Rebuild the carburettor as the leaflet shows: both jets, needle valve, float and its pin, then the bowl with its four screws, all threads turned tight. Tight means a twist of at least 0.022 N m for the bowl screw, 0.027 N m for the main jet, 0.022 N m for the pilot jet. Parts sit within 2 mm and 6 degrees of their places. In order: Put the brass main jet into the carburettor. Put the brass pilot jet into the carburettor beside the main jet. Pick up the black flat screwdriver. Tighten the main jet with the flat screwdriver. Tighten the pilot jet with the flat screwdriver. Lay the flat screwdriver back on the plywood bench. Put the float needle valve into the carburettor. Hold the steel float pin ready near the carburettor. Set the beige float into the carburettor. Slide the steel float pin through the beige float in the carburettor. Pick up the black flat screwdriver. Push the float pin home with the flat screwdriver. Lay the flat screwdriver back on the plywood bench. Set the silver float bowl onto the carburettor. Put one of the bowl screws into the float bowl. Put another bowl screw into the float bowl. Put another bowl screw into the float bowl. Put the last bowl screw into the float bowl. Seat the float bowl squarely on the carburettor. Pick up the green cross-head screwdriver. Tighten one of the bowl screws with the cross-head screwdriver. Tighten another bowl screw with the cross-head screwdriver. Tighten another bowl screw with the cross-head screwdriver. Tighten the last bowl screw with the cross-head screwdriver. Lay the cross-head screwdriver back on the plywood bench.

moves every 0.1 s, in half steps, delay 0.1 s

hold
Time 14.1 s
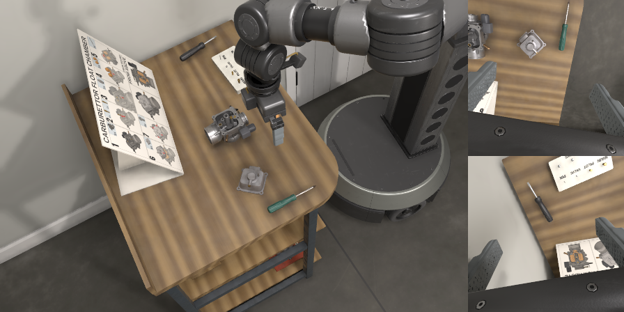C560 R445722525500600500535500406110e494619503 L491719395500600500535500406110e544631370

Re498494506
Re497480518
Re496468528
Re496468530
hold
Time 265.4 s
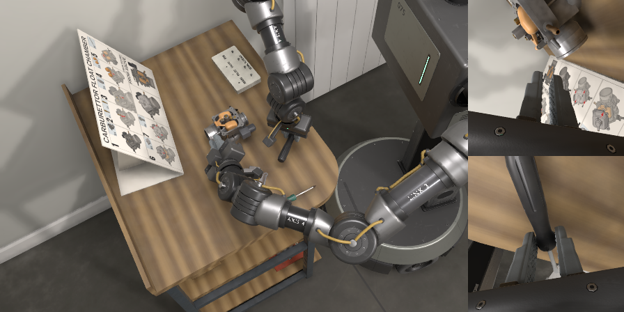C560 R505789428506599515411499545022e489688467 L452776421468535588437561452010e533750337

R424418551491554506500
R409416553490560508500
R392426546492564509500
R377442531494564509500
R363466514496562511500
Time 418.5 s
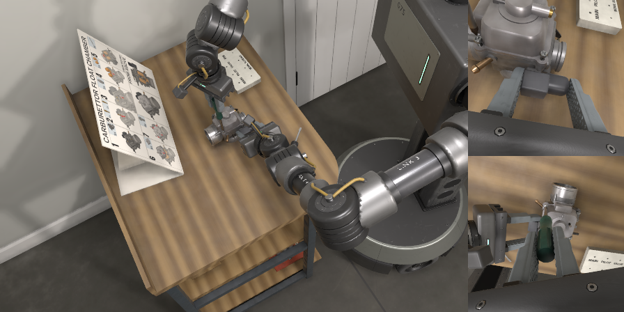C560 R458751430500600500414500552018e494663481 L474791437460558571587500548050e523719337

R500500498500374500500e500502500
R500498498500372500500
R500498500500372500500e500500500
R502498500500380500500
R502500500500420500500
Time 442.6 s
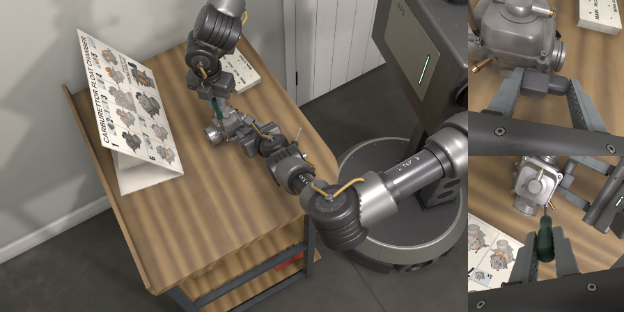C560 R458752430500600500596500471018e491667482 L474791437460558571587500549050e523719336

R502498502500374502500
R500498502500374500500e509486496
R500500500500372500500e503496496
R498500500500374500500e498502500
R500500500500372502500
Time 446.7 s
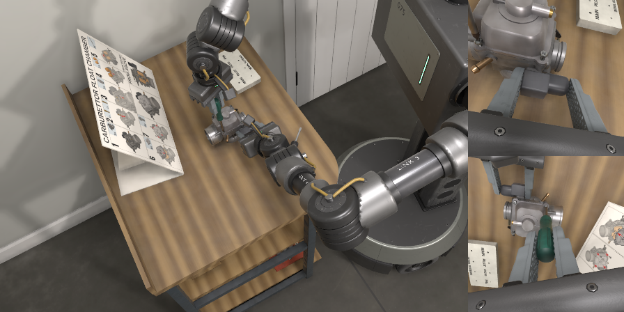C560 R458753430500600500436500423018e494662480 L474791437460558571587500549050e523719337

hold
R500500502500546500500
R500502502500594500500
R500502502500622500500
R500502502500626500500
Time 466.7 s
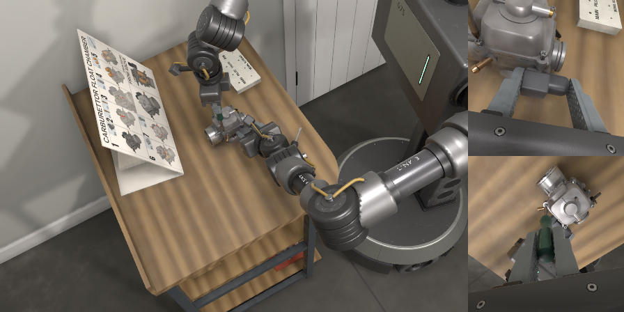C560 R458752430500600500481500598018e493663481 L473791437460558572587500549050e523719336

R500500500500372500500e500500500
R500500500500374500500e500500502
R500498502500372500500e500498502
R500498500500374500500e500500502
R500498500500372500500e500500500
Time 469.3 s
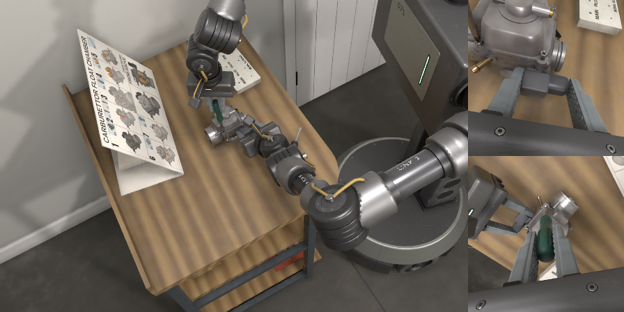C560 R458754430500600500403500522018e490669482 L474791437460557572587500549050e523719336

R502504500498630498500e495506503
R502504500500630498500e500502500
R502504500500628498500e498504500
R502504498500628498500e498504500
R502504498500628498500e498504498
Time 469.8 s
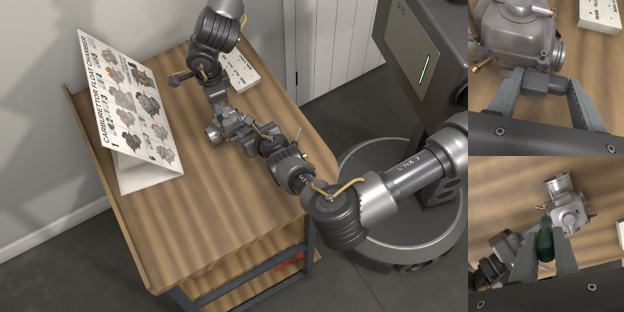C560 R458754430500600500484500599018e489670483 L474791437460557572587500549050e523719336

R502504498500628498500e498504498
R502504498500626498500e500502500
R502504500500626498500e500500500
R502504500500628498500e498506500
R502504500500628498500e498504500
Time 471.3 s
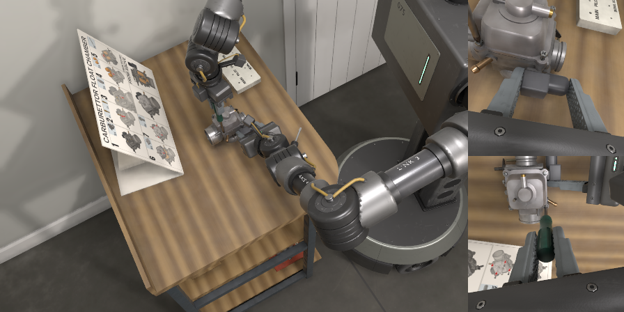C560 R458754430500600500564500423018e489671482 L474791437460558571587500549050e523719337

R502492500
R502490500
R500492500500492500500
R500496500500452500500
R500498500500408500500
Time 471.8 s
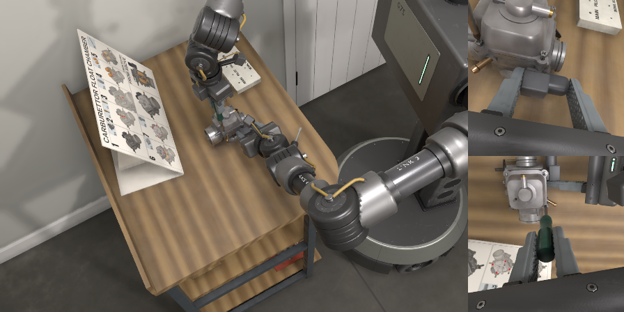C560 R458752430500600500567500426018e489670482 L474791437460558571587500549050e523719336

R502498500500380500500
R500498500500376500500
R500498500498374500500e517472495
R500498500498374500500
R502500500500374502500e511482498
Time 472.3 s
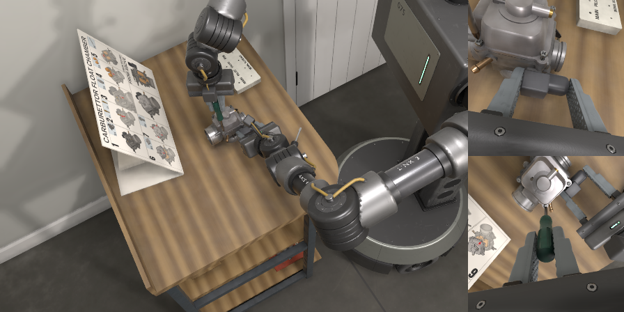C560 R458752430500600500600500505018e492666481 L474791437460558572587500549050e523719336

R502500500500372502500e502496500
R500500500500372500500e500500502
R500500502500374500500
R500498500500374500500e502496500
R502498500500372500500e497504504
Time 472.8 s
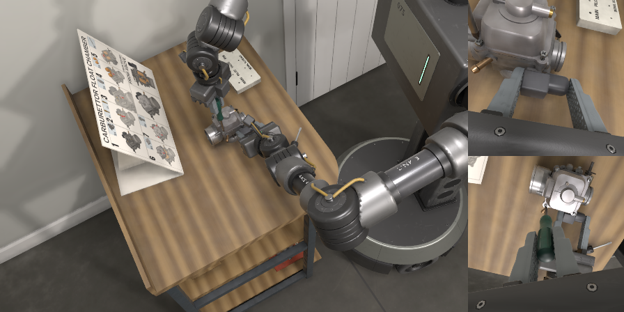C560 R458752430500600500534500594018e494663480 L474791437460558572587500549050e523719336

R500498500500374500500e495506503
R500500502500374500500
R500500500500372500500e502496500
R502500500500374500500e499502504
R500500500498374500500e497504506
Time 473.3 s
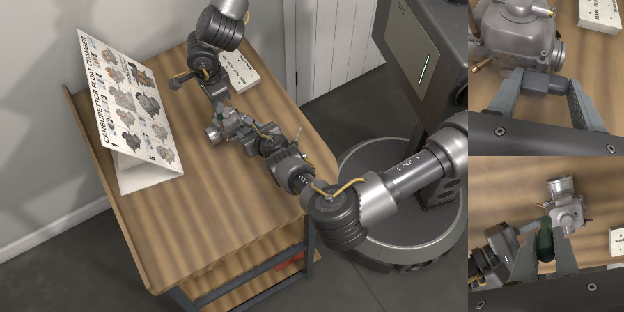C560 R458752430500600500433500574018e493663480 L474791437460558572587500549050e523719337

R500500502500372500500e500502502
R500498502500374500500e500500500
R500498500500372500500e500500500
R500500500500374500500e500498500
R500500500500382500500e498502500
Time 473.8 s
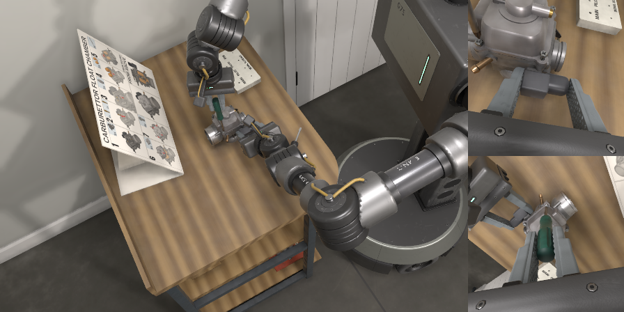C560 R458752430500600500403500477018e493663481 L474791437460558572587500549050e523719336

R500500500500420500500
hold
R500500500500492500500
hold
R500502500
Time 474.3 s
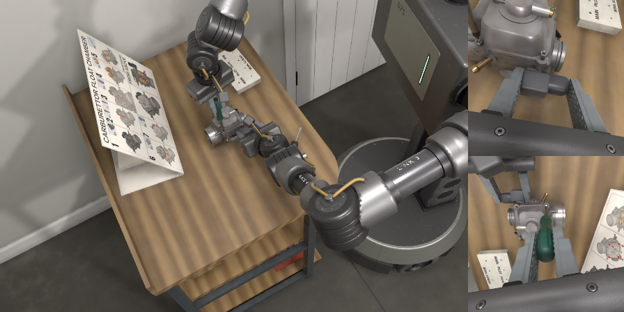C560 R458752430500600500423500436018e493663480 L474791437460557572587500549050e523719336

R500504500
R500506500
R502508500
R502506500
hold
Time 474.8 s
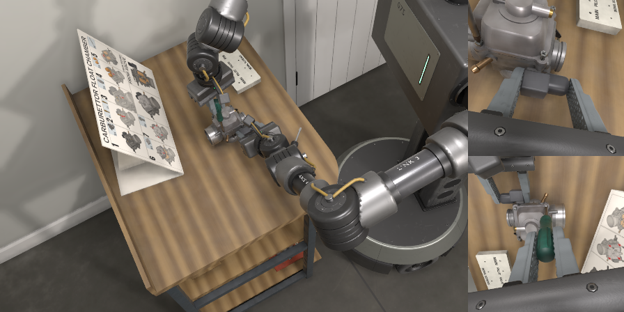C560 R458754430500600500423500436018e493664480 L474791437460558572587500549050e523719336

hold
R502502500500548498500
R502504500500594498500
R502504500498624498500
R502504500498626498500
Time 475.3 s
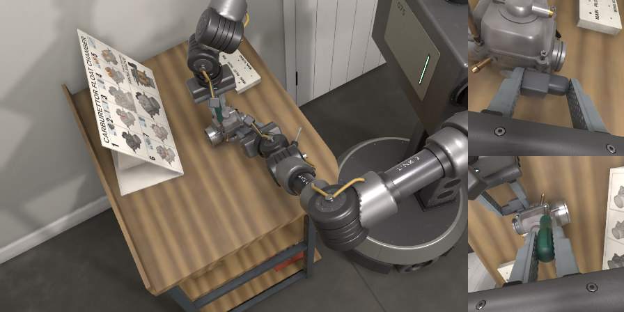C560 R458754430500600500402500480018e491667481 L474791437460557572587500549050e523719336

R502504500498630498500
R502504500500630498500e491520504
R502504500500628498500e498506502
R502504500500628498500e500502500
R502504500500628498500e498504500
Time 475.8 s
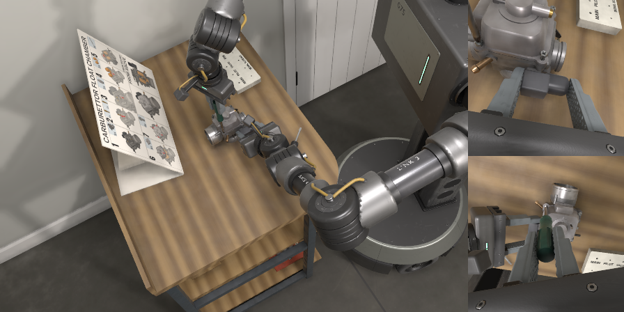C560 R458754430500600500428500570018e489670483 L474791437460557572587500549050e523719336

R502504500500626498500e500502498
R502504500500628498500e500500498
R502504500500628498500e500502498
R502504500500628498500e498504498
R500504500500628498500e498506498
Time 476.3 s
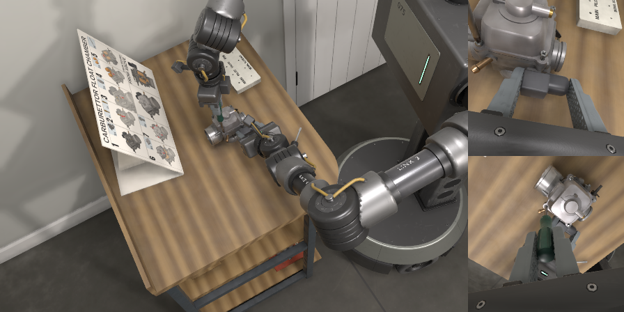C560 R458754430499600500526500597018e489670483 L474791437460557572587500549050e523719336

R500504500500628498500e498504498
R502504500500628498500e500500498
R502504498500630498500e500502498
R502504498500628498500e500504498
R500504500500628498500e500504498
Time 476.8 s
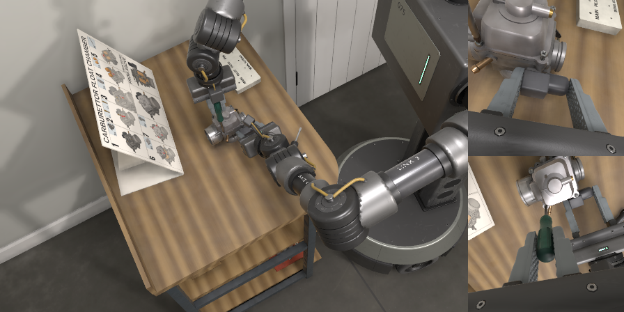C560 R458754430499600500597501523018e489670483 L474791437460557572587500549050e523719337

R500504500498628498500e498504502
R500504500498628498500e498504502
R502504500500620498500e500500500
R502504500500580498500
R502504500500536500500
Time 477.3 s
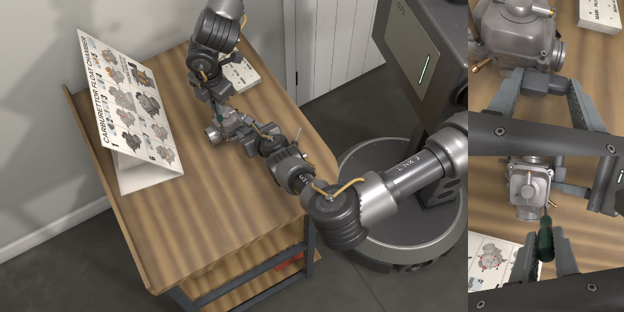C560 R458754430500600500566500425018e489670482 L474791437460557571587500549050e523719336

hold
R500502500
R500496500
R500492500
R502488500
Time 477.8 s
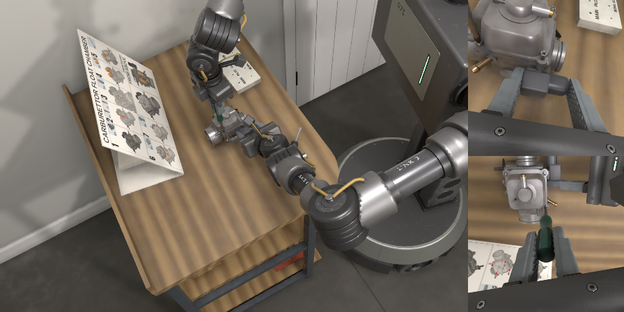C560 R458754430500600500564500423018e489670482 L474791437460558572587500549050e523719336

R500490500500492500500
R500494498500452500500
R500498498500408500500
R502500500500382500500
R500500502500376500500e516474493
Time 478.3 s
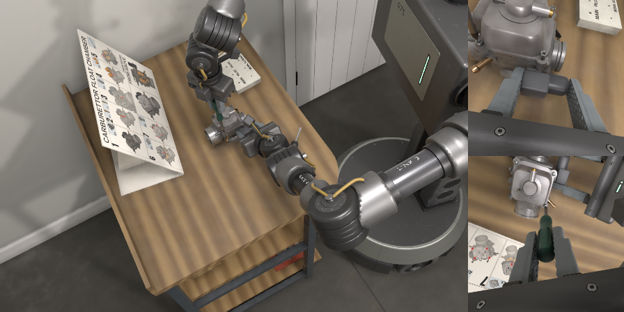C560 R458752430500600500593500464018e491667482 L474791437460557572587500549050e523719337

R500498502500374500500
R500498500500374500500
R502498500500372500500e504492499
R502500500500372500500
R500500502498374500500e499500504
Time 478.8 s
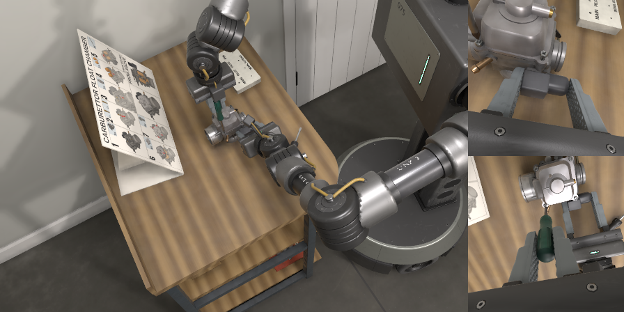C560 R458752430500600500583500556018e494663480 L474791437460558572587500549050e523719337

R500500500500374500500e500502502
R500500500500374502500e495506505
R500500500500372502500e500500502
R502500500500372500500e502498500
R502498500500374500500e500498500
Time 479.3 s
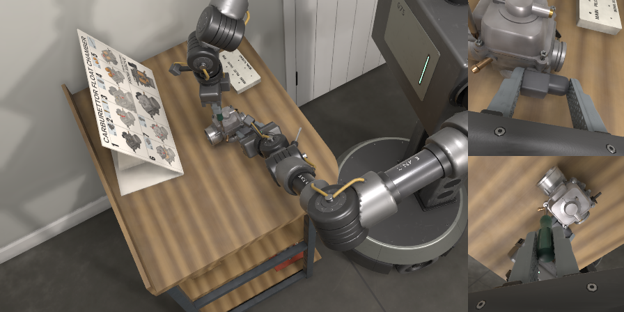C560 R458752430500600500481500598018e493663481 L474791437460557572587500549050e523719336

R500498500500374500500e498502502
R500500502500374500500e500500502
R500500502500372500500e502498500
R500498500500372500500e502498500
R500498500500372500500e498502500
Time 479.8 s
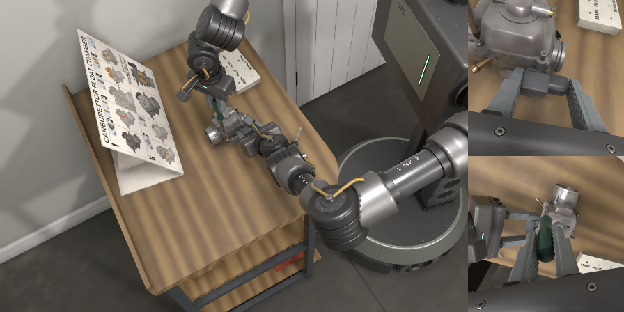C560 R458752430500600500405500530018e494663481 L474791437460557572587500549050e523719336

R500500500500374500500
R500500500500374500500e500500500
R500500500500382500500
R500498500500420500500
hold
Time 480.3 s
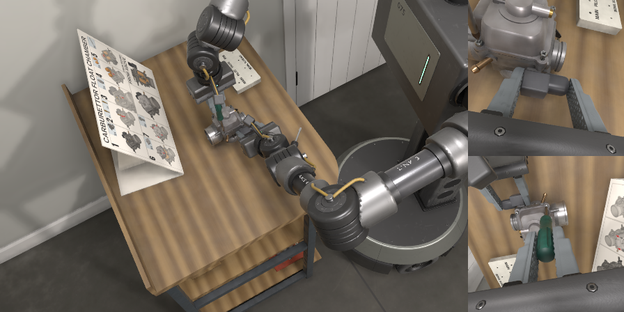C560 R458752430500600500419500442018e494663480 L474791437460558572587500549050e523719336

R500500500
R500502500500500500500
hold
R500502500
R500506500
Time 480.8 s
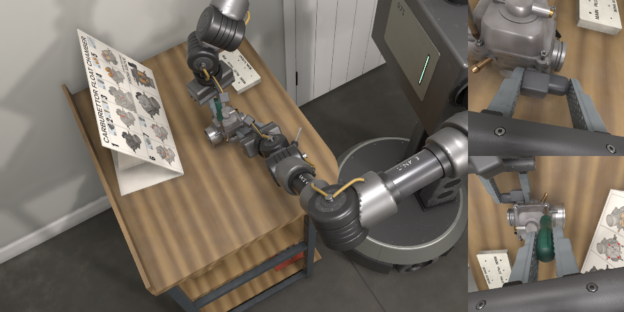C560 R458753430500600500423500436018e494662480 L474791437460558572587500549050e523719336

R500510500
hold
hold
R500498502
R500492502
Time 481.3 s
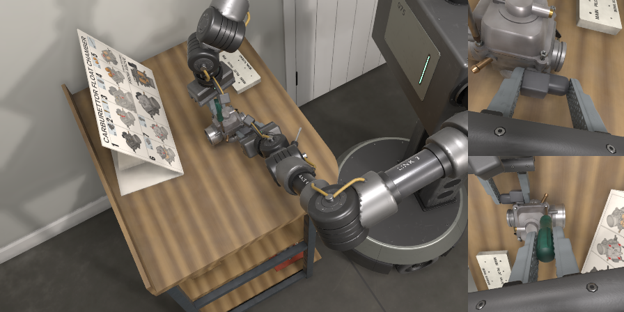C560 R458753430500600500423500436018e494663480 L474791437460558571587500549050e523719337

R500490502
hold
hold
R500502500
hold
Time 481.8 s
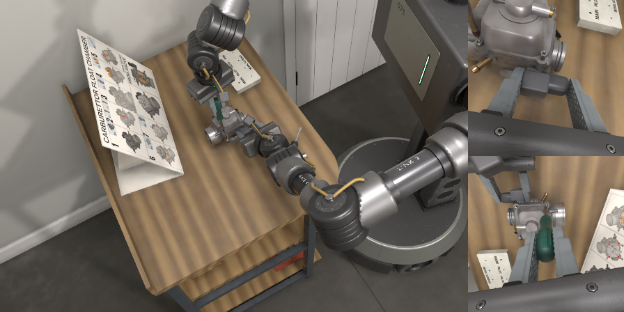C560 R458752430500600500423500436018e494662480 L474791437460558572587500549050e523719336

R500504500
R500506500
R500508500
R500506500
hold
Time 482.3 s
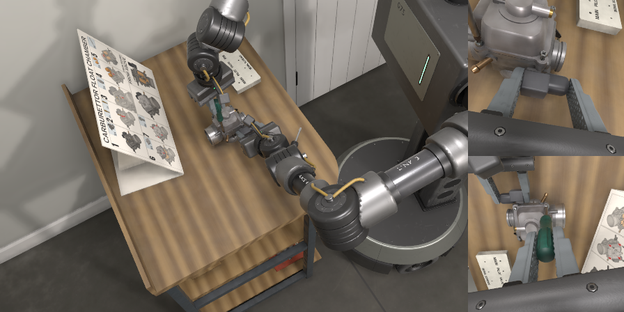C560 R458754430500600500423500436018e494663480 L474791437460558572587500549050e523719336

hold
R502500500
hold
R502500500500524498500
R502502500500570498500
R502504500500608498500
R502504500498624498500
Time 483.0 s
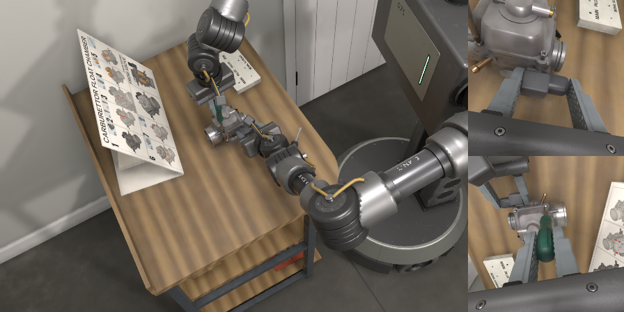C560 R458754430500600500412500452018e493664480 L474791437460557572587500549050e523719336

R502504500498626498500
R502504500500626498500
R502504500500626498500e489520504
R502504500500626498500e495508503
R502504500500626500500
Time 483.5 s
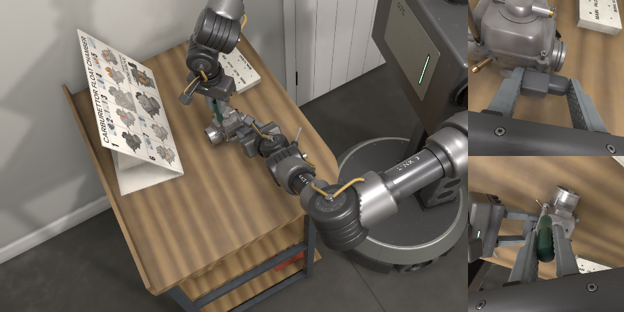C560 R458754430500600500421500562018e489670483 L474791437460558571587500549050e523719337

R504504499500628498500e498506500
R502502498500628498500e501502496
R502502498500628498500e502498498
R502502498500626498500e500500498
R502502500500628498500e500500498
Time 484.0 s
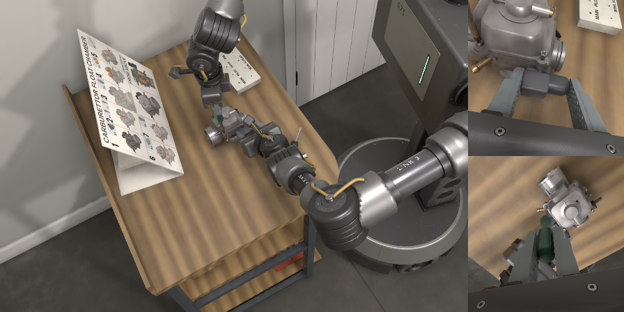C560 R458754430500600500516500599018e489671483 L474791437460557571587500549050e523719336

R502502500500628498500e498506500
R502502500500628498500e500502500
R502502500500626498500e500500498
R502502500500626498500e500500498
R502502498500626498500e500502498
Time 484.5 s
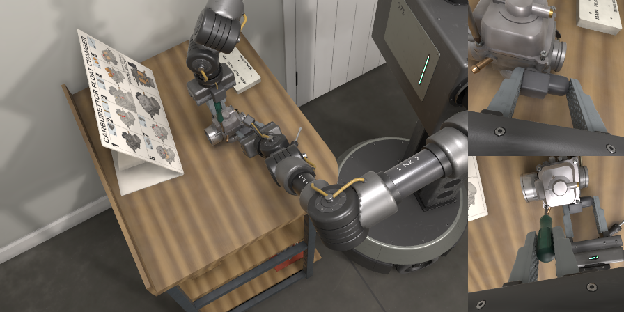C560 R458754430500600500591501542018e489670483 L474791437460558571587500549050e523719336

R502502500500626498500e500502498
R502502500500628498500e500504502
R500502500498628498500e500500500
R500502500498604498500
R502502500500556498500
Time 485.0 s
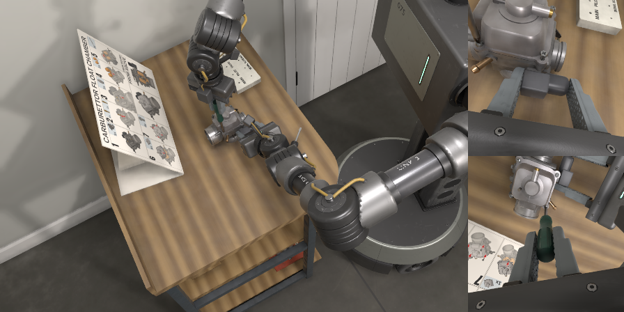C560 R458754430500600500575500434018e489671482 L474791437460558571587500549050e523719336

hold
R502502500500502498500
R502500500
R502494500
R502490500
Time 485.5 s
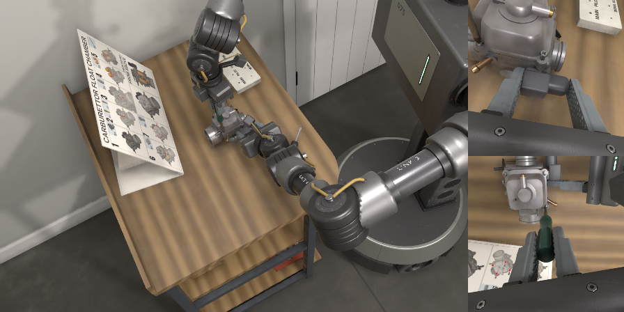C560 R458754430499600500564500423018e489671482 L474791437460558571587500549050e523719336

R502488500
R500492500500474500500
R500496500500428500500
R500498500500392500500
R500498500498376500500
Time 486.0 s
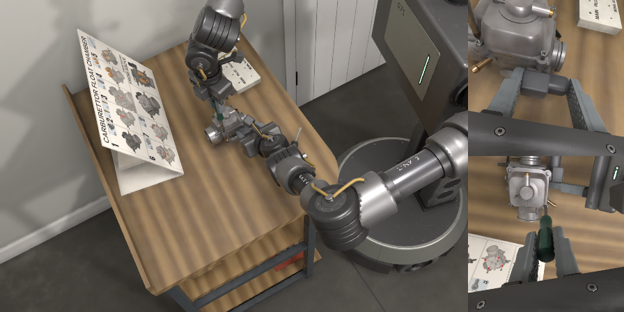C560 R458752430501600500583500445018e490668482 L474791437460558572587500549050e523719336

R500498500498374500500
R500500502498374502500e515472495
R500500500500374502500e513478494
R502500500500372502500e509486497
R502498500500374500500e502498498
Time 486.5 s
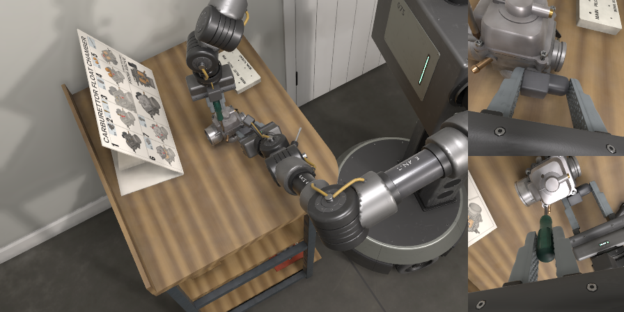C560 R458752430500600500589500547018e493663481 L474791437460558572587500549050e523719337

R500500502500374500500e500500500
R500498500500374500500e498502502
R500500500500374500500
R500500500500374500500e502498500
R500500502500372500500e500502502
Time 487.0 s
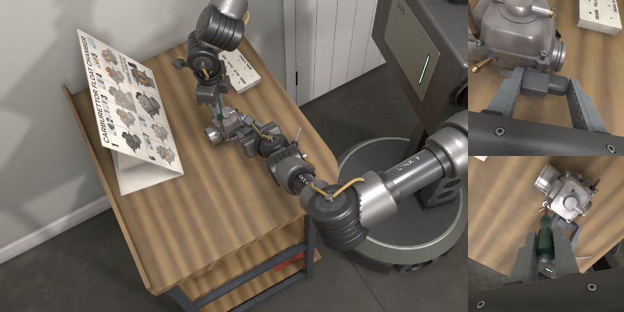C560 R458752430500600500502500600018e494663480 L473791437460558572587500549050e523719336

R500498502498372500500e497504506
R500498502498372500500e500500502
R500498500500372502500e502496500
R500500500500374502500e500498500
R500500500500374500500e498502500
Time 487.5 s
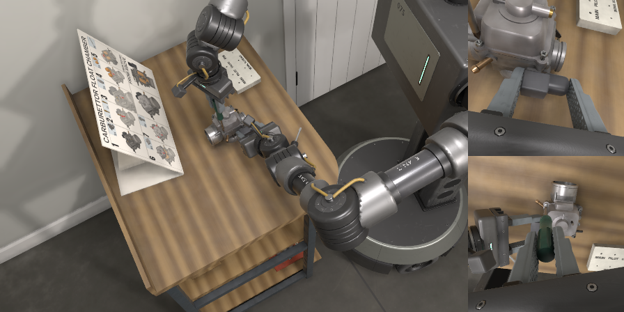C560 R458752430500600500419500558018e494663481 L474791437460558572587500549050e523719336

R500500500500372500500e500500500
R500500500500374500500e500502500
R502498500500372500500e500500500
R500498500500398500500
R500498500500442500500e498502500
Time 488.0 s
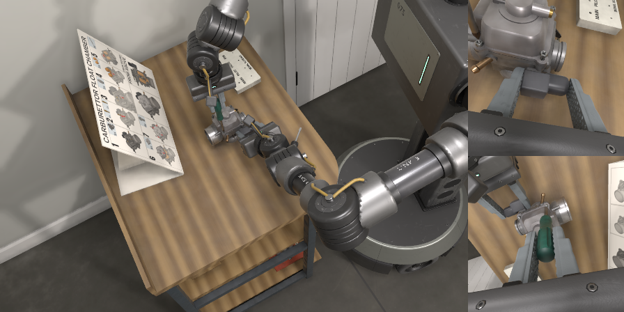C560 R458752430500600500414500448018e494663481 L473791437460558572587500549050e523719336

hold
R500502500
hold
R502504500
R502504500
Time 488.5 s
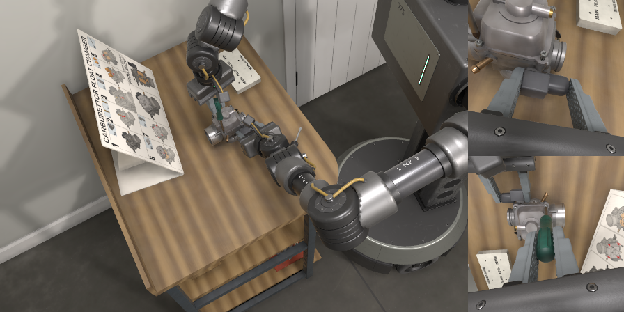C560 R458753430500600500423500436018e493664481 L473791437460558572587500549050e523719336

R500508500
R500508500
hold
hold
hold
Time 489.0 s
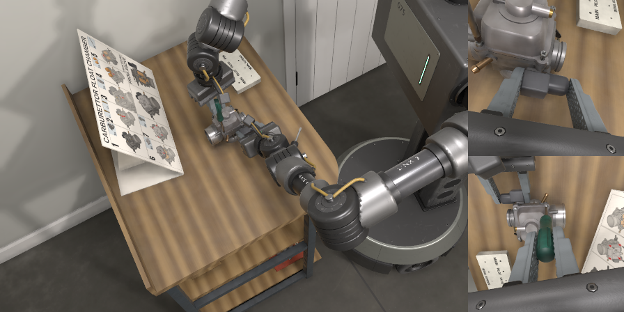C560 R458754430500600500423500436018e493664481 L473791437460558571587500549050e523719337

R500496500
R498492500
R498490500
hold
hold
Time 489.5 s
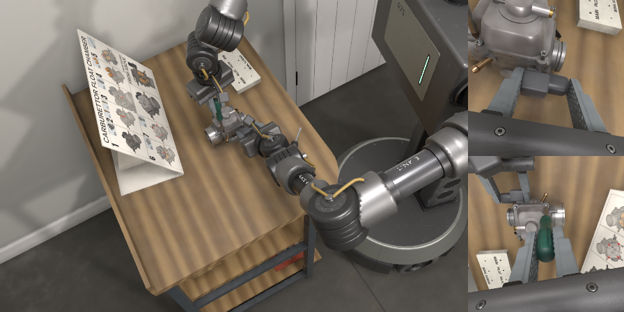C560 R458752430500600500423500436018e493664481 L473791437460558571587500549050e523719336

R500502500
hold
R502504500
R502504500
R502508500
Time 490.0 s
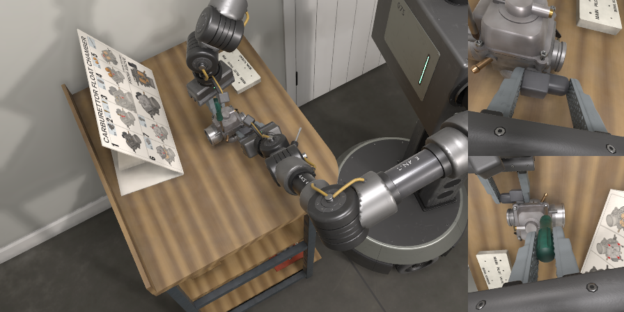C560 R458753430500600500423500436018e493664481 L473791437460558571587500549050e523719336

R500506500
hold
hold
R500496502
R500492502
R500490500
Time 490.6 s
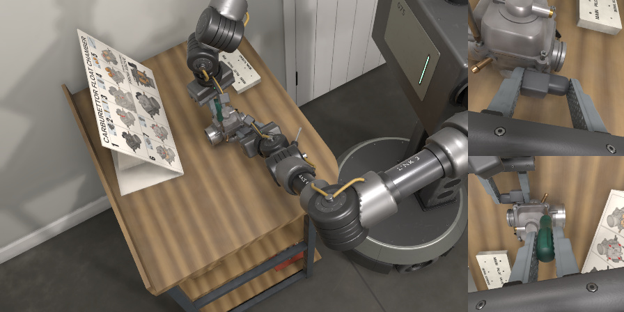C560 R458753430500600500423500436018e493664481 L473791437460558571587500549050e523719336

R500494500
hold
R500502500
hold
R500504500
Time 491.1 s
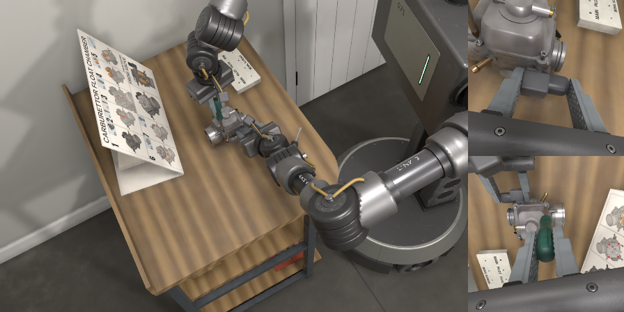C560 R458753430500600500423500436018e493664481 L473791437460558571587500549050e523719336

R500506500
R500508500
R502506500
hold
hold
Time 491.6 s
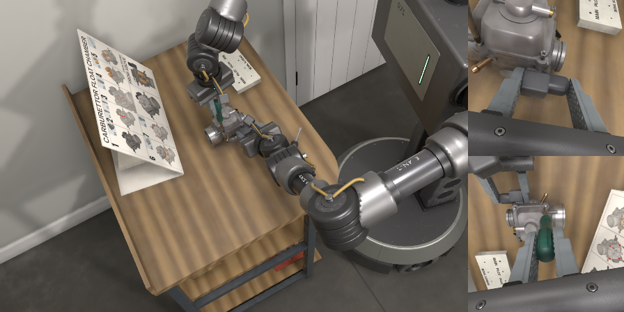C560 R457754430500600500423500436018e493665481 L473791437460558571587500549050e523719336

hold
R502502500500546498500
R502502500500594498500
R502502500500624498500
R502502500498628498500
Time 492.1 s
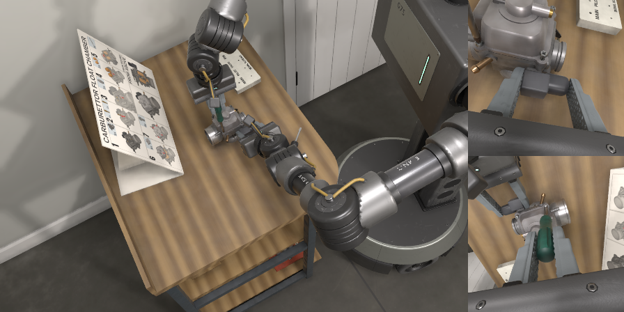C560 R458754430500600500402500480018e491668482 L474791437460557572587500549050e523719336

R504502501498628498500
R504502501500628498500e493514505
R502502498500628498500e500500498
R502502498500626498500e503498496
R502502498500626498500e500502498
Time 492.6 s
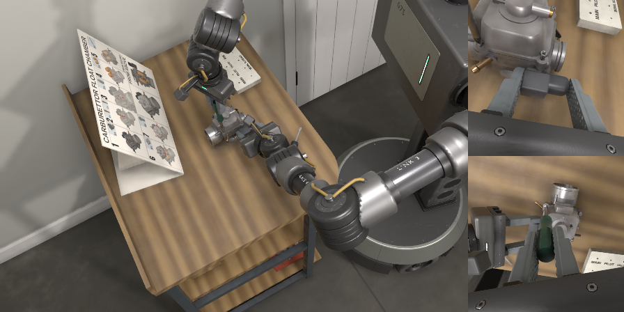C560 R458754430499600500436500577018e489670483 L474791437460557571587500549050e523719337

R502502500500626498500e500502498
R502502500500628498500e498504500
R502502500500628498500e500502502
R502502498500626498500e500502498
R502502498500626498500e502500500
